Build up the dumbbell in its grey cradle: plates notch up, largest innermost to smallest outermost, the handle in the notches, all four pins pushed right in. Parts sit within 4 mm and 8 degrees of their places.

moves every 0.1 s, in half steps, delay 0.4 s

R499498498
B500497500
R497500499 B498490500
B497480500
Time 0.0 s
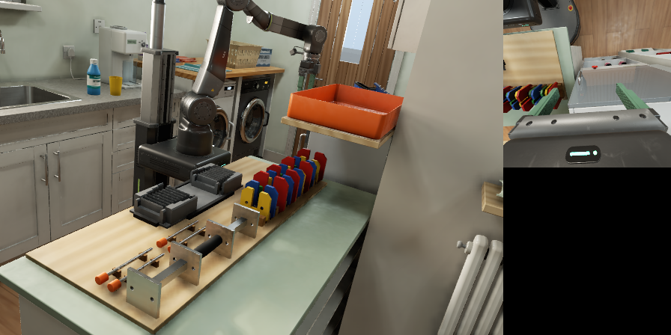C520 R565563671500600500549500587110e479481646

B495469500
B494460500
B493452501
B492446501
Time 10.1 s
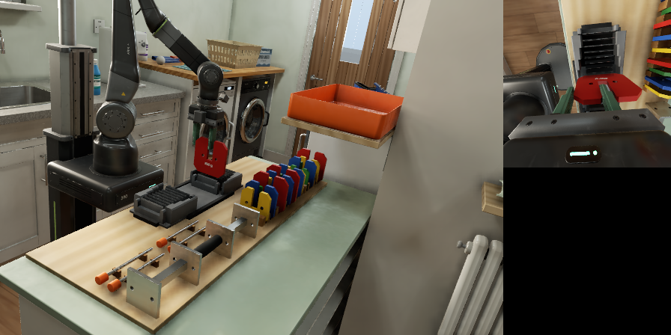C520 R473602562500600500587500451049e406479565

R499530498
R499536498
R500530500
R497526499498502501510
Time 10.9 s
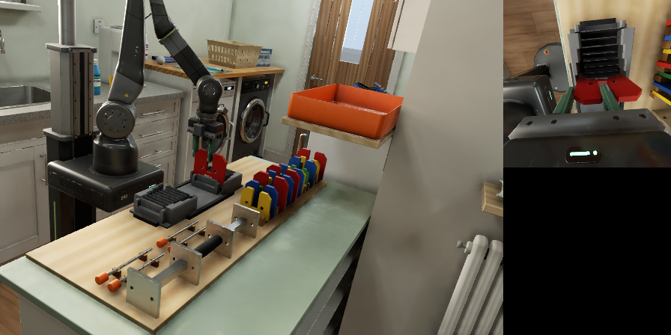C520 R474614562500600500587500451049e421480568

hold
hold
R500482500
R503464501
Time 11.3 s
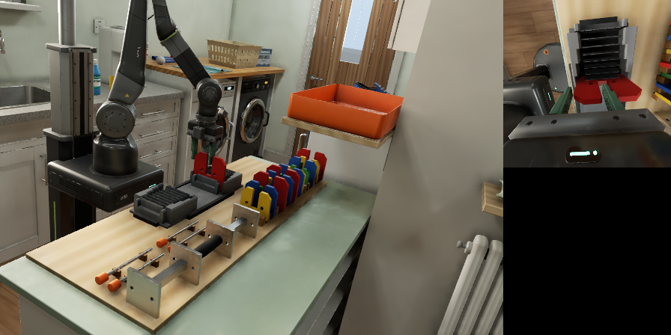C520 R473615562500600500587500451057e421480568

R508450503
R520446503500500500503
R546462502
R572482503497500499500
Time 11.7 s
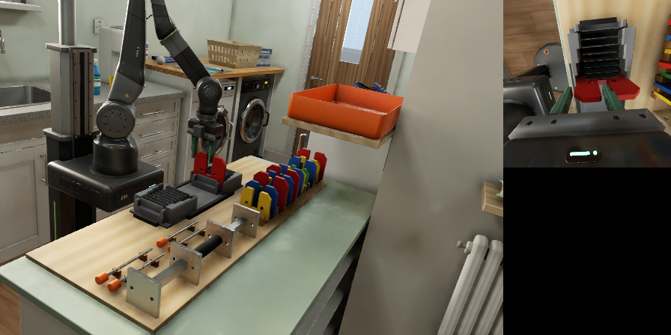C520 R474611562501600500587500451057e416480567

R591494504497500497500
R602498504499500496500
R606500503498500494500
R606500503496500495500
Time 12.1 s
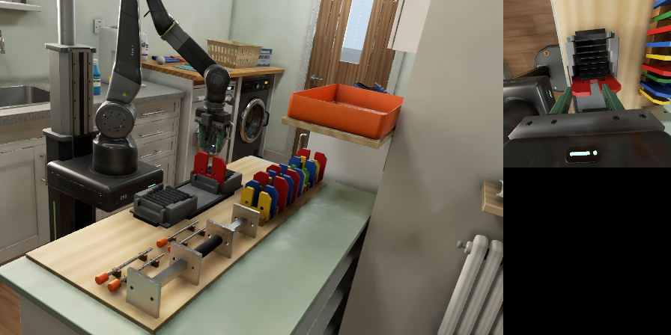C520 R483603563501600499587499451060e417480567

R606500503498500494500
R605500501498500494500
R595502496498500494500
R582506490
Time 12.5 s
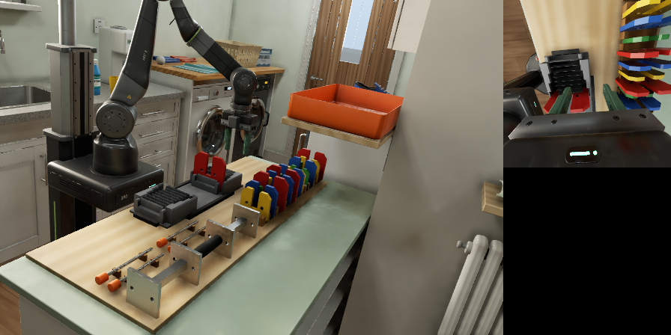C520 R507603564504600497587496451060e434484570

R559510486
R537512484
R517510489
R504508494
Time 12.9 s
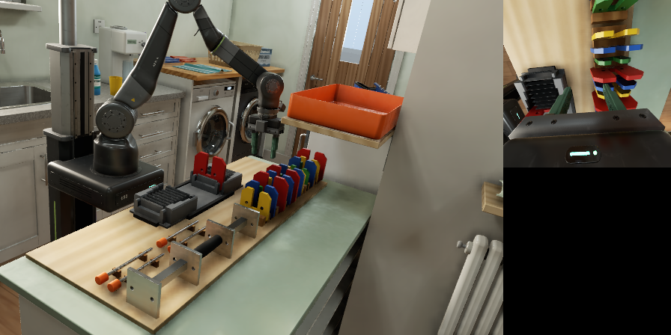C520 R528604563506600496587493451060e450490571

hold
hold
hold
hold
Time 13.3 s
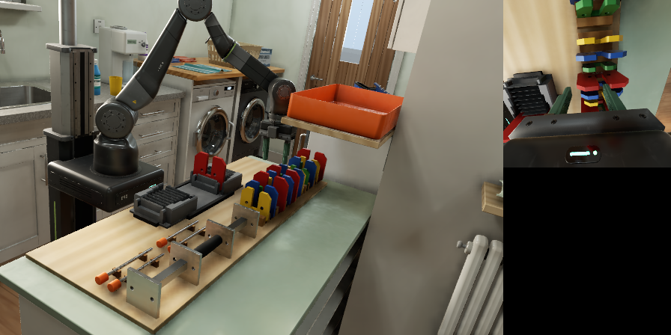C520 R534606561507600496587492451060e456493570

hold
R496498501
hold
R496498500
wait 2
R499510498
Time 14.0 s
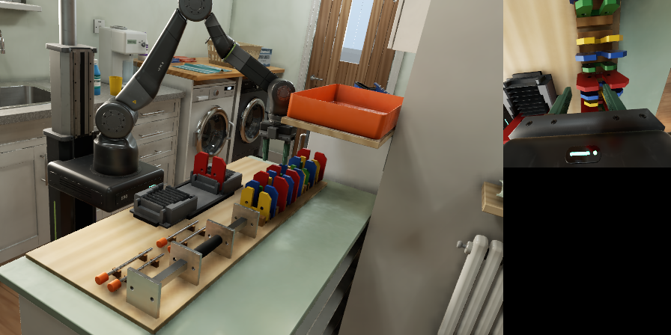C520 R534606561507600496587492451060e455493570

R501522497
R501532497
R501536497
R499532498499500498500
R497524499499500498479
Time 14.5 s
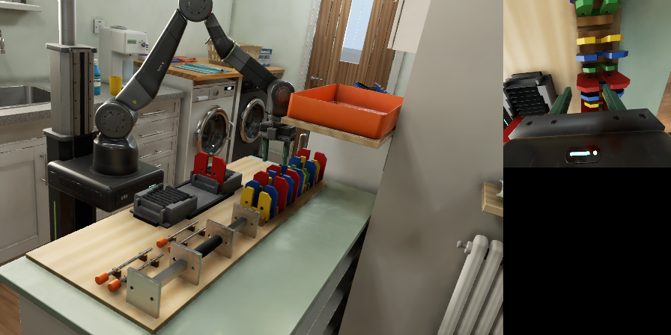C520 R534609560507600496587492451060e457494570

R493510503
R485502506
R487498505
hold
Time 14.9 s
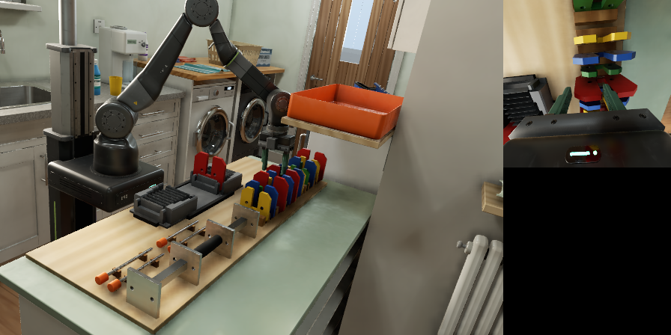C520 R534616560507600496587492451060e461497571

hold
hold
hold
R489484504
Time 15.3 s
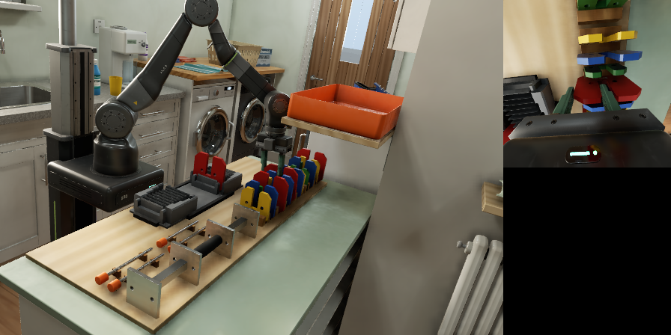C520 R533616561507600496587492451049e460496571

R478468510
R459450522499500498500
R437438532500500500500
R425438539501500502500
R417444540501500502500
R409456530501500502500
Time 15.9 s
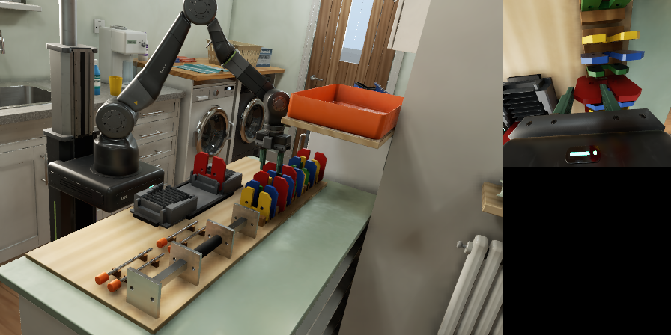C520 R530613563506600496587493451049e454493572

R401464516503500503500
R397476499
R396488484501500502500
R396494475501500502500
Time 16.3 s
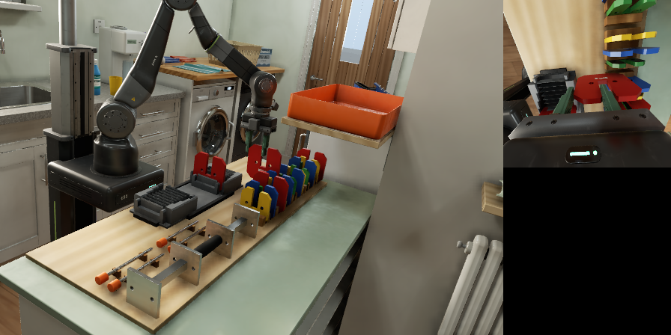C520 R513602572504600498587496451049e436484572

R403496475501498502500
R424502473
R448508475
R474508482
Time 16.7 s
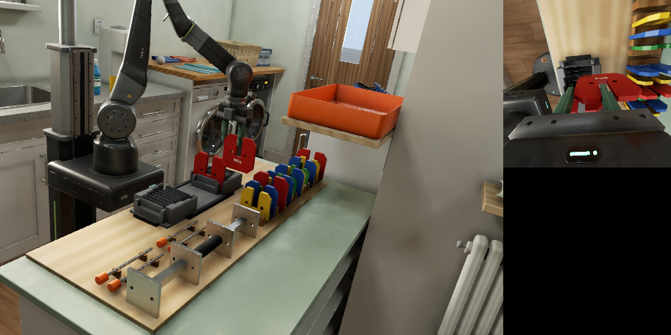C520 R490599571501600500587499451049e417480568

R491504493
hold
R499496498
hold
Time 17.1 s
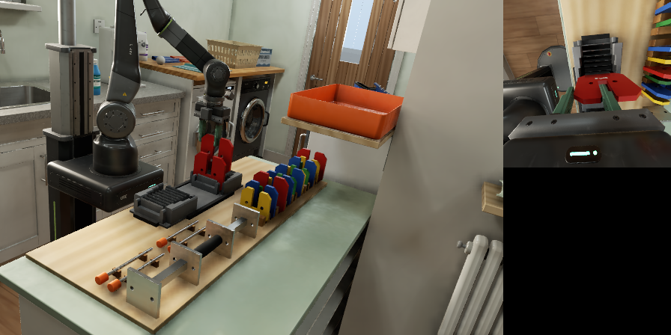C520 R475601566500600500587500451049e408479566

hold
hold
hold
R502494499
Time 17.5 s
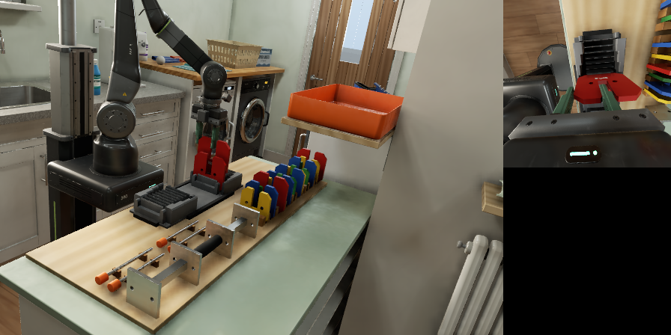C520 R475602565500600500587501451049e408479566

R502496499
hold
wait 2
R499502498497502497500
R500510496
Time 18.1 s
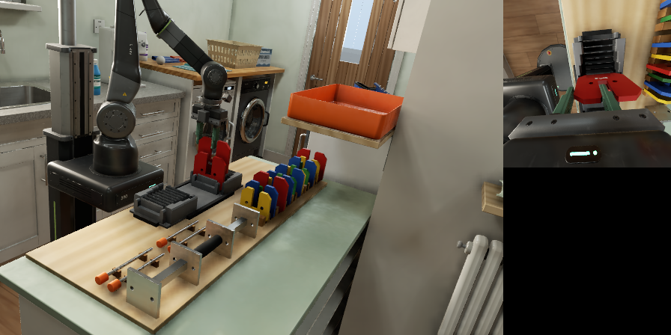C520 R475602565500600500587501451049e409479566

R499518496
R499522498
R499530498
R499534498
R497530499
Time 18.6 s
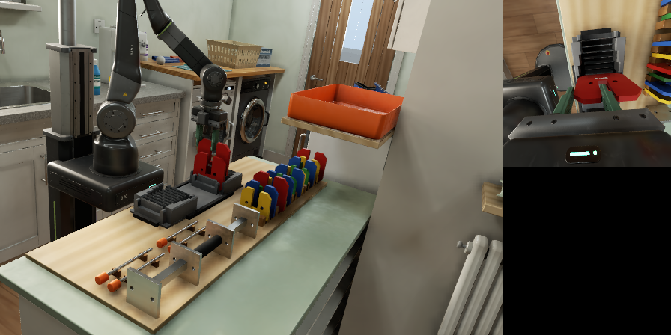C520 R475605565500600499587500451049e412479566

R498524501500500500510
R500510500499500498508
R499500498
hold
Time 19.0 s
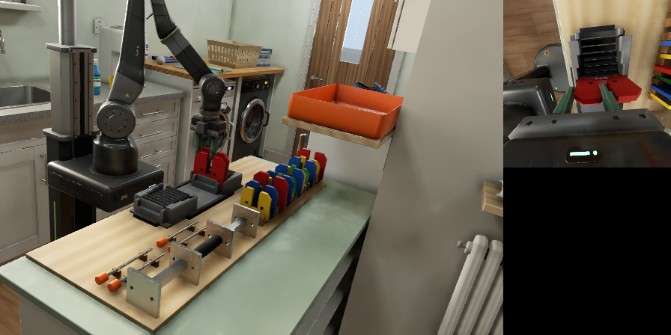C520 R475613565500600499587500451049e420480568

hold
hold
R500482500
R501466502
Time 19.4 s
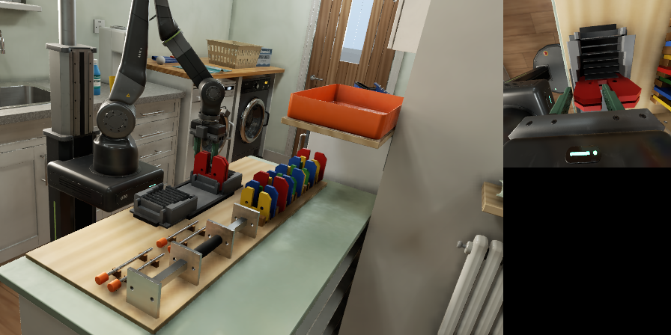C520 R475615565501600499587499451057e422481569

R506458504
R516458509500500500497
R537472518
R559490525
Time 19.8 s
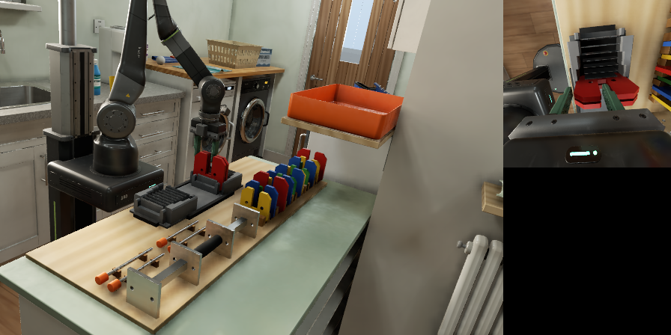C520 R476611565501600499587499451057e418480568

R579500532499500498500
R590500539
R595498541499500496500
R594500539499500496500
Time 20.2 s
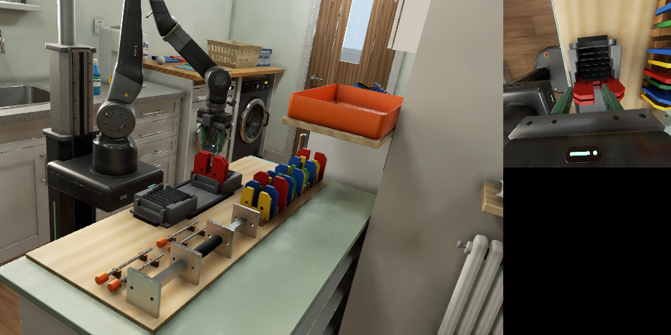C520 R483605569501600499587499451054e419480569

R594500539499500496500
R594500539499500496500
R592498540498500494500
R592498540
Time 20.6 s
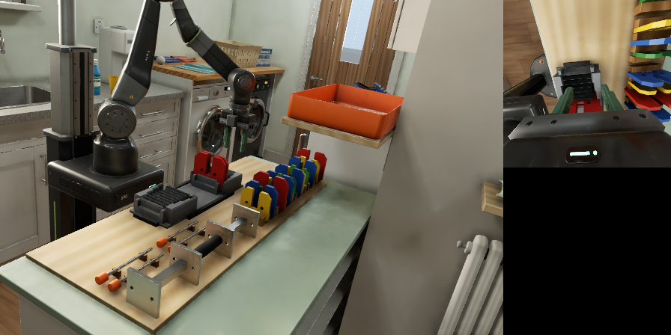C520 R504605578503600498587497451054e434484574

R592498540500500496500
R594500539500500494500
R592500540
R590500539499498496500
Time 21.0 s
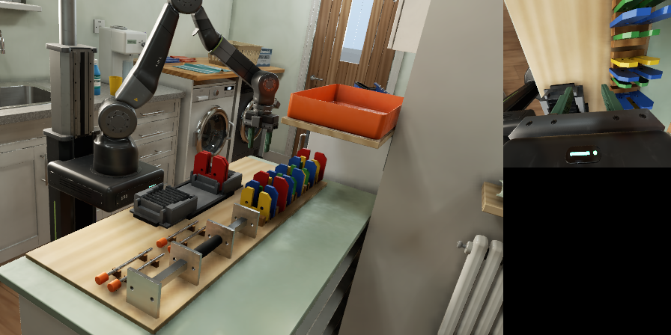C520 R526605587505600496587494451054e449491580

R577500533
R561502526
R535510514
R515516507
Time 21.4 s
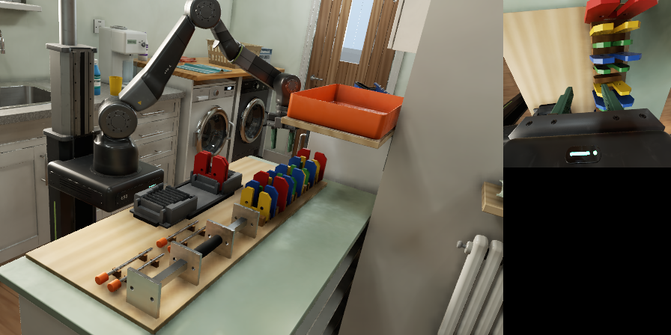C520 R547605596508600495587491451054e463500586

R504514500
R499510498
hold
hold
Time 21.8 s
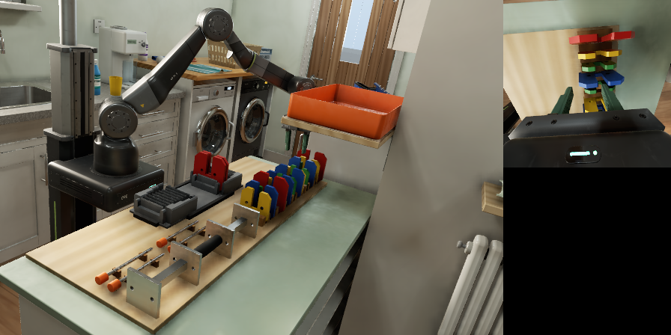C520 R556608600508600495587491452054e470507589

hold
hold
hold
R496498500
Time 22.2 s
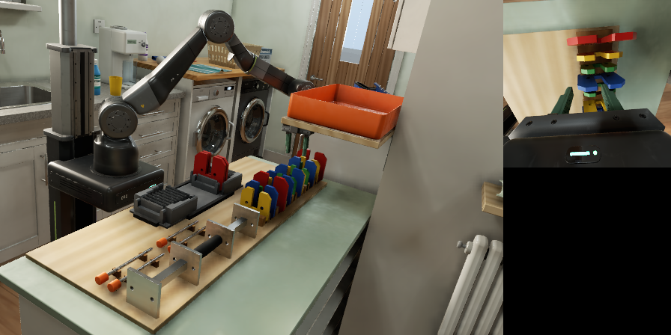C520 R556609599508600495587490452054e471508590

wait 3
R497508499499502498500
R499520498
R499530498
R501534497
R501530497
R497524499500500500480
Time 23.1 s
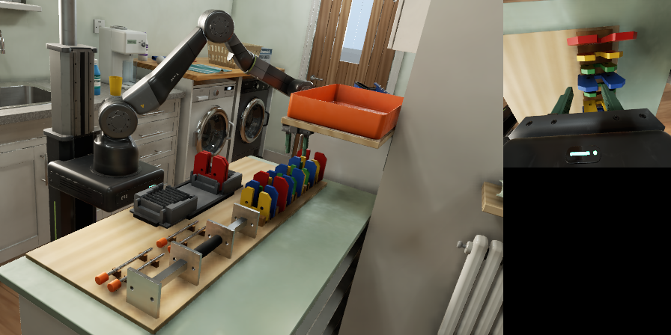C520 R556611599509599495586490451054e471508590

R491512504
R483500506
R487496505
hold
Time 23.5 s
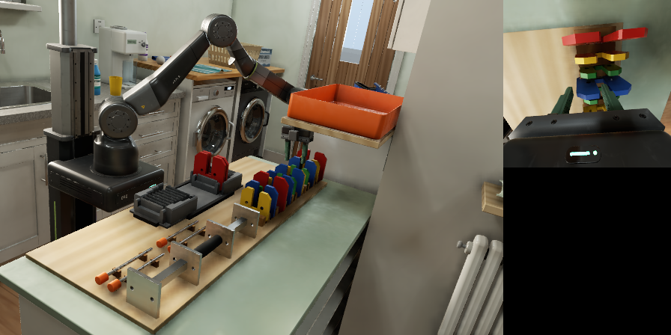C520 R557618599509599495586490451054e474511591

hold
hold
hold
R489484504
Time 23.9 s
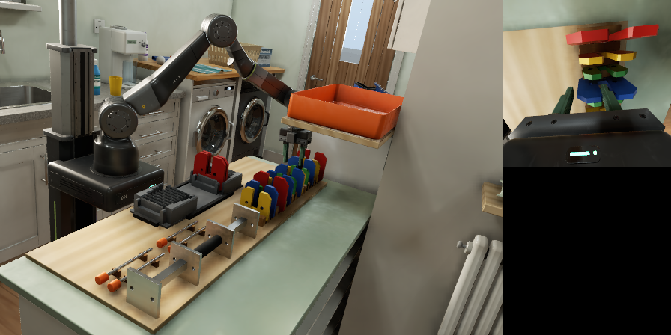C520 R555619600509599495586490451043e473510591

R478470510
R461452521
R440438529
R424438531502498499500
R414448528
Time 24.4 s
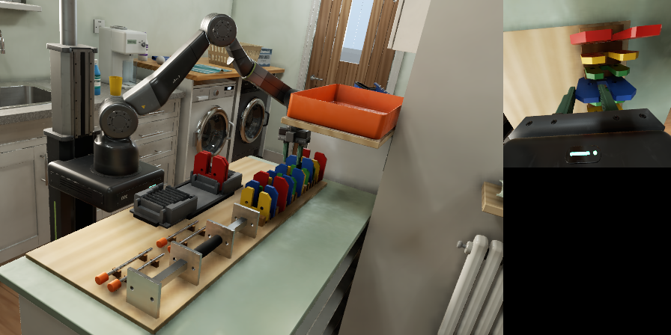C520 R553617601508600495587491451043e471509591

R408458511501500502500
R405464491
R406474467501500502500
R412484448501500504500
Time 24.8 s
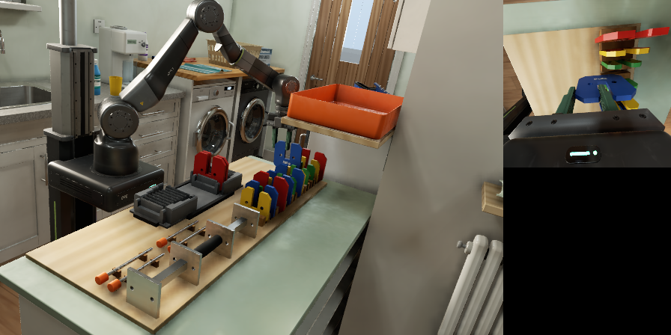C520 R538606608508600496587492451043e457498591

R416490438501500504500
R419494432501500502500
R421494432501500502500
R421494432500500504500
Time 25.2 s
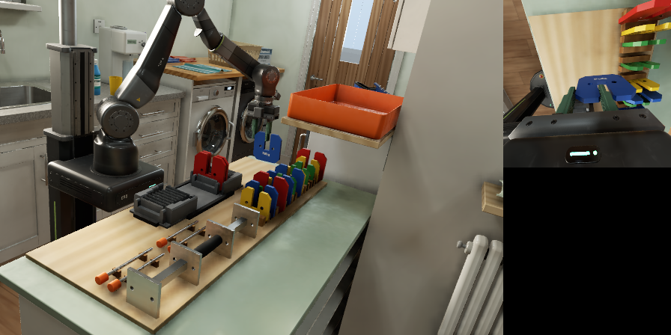C520 R517601603505600498587495451043e442489585

R421494432
R421496432501500502500
R423496433
R428498435
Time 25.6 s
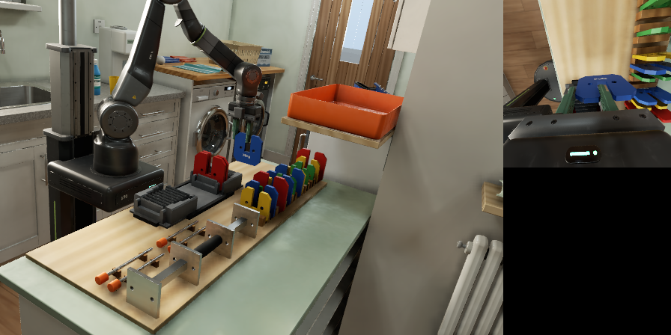C520 R500601588502600499587498451043e429483576

R443502447500500500500
R462508461
R481508479
R495504491
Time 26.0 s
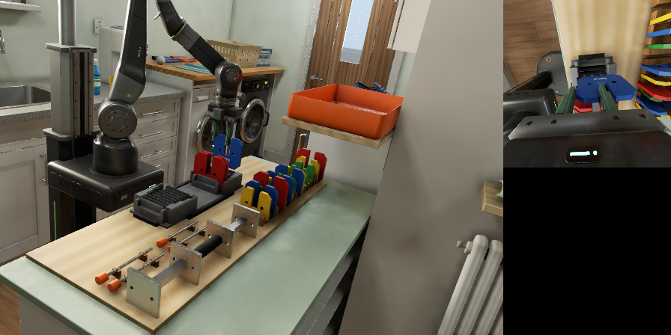C520 R483601574501600500587499451043e415480568

R499500496
hold
hold
hold
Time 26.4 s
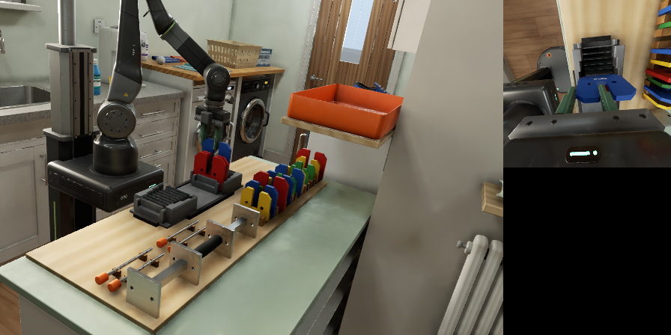C520 R478604568500600500587500451043e413479567

hold
R500496500
R502498499497500499500
hold
R500496500499500498500
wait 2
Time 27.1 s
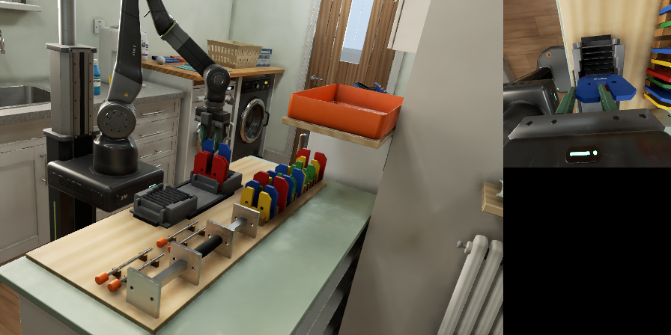C520 R478604568500600500587500451043e413479567

R499502496
R498508494
R496514495
R497520499
R500526500
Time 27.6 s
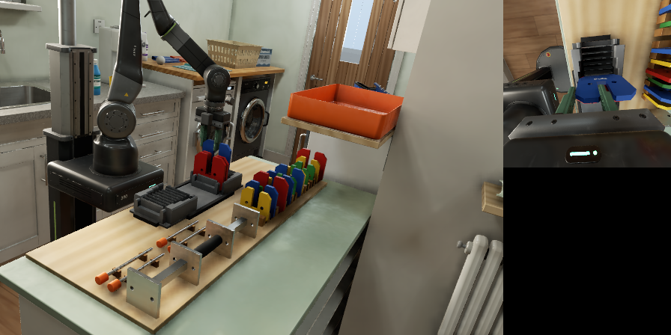C520 R478605568500600500587500451043e414479567

R499530498
R499526498
R499522498500500500510
R497510499500500500508
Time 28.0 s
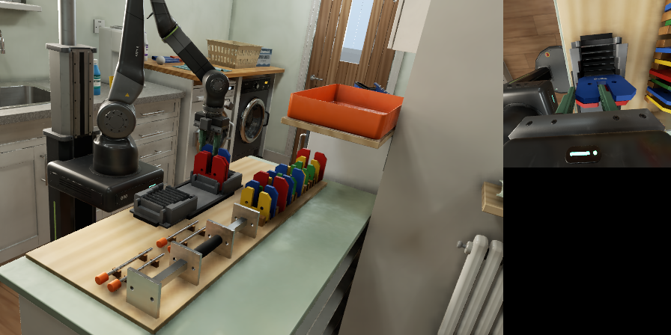C520 R478610568500600500587500451043e419480569

hold
hold
hold
hold
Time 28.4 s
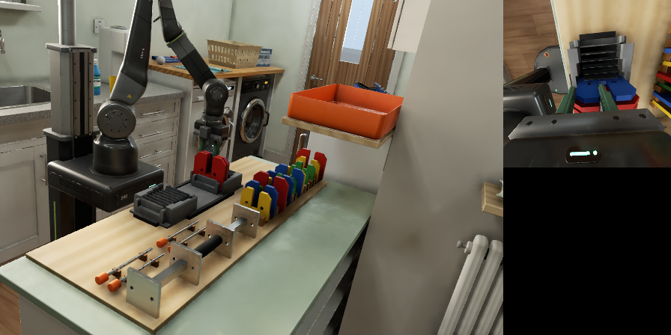C520 R478616568499600500587500451043e425481570

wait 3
R500484500
R503468501
R508454503
R517450504500500500503
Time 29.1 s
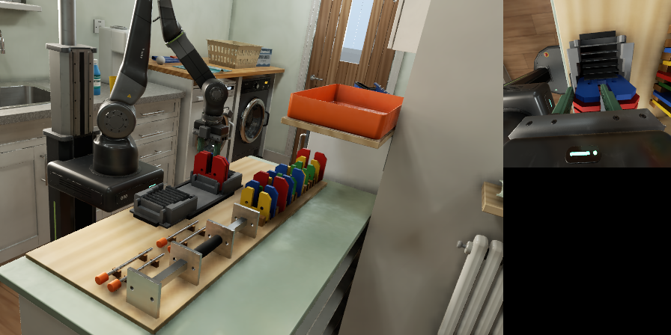C520 R478615568500600500587500451051e424481570

R537466507
R562484511499500498500
R584496513499500496500
R596498515498500494500
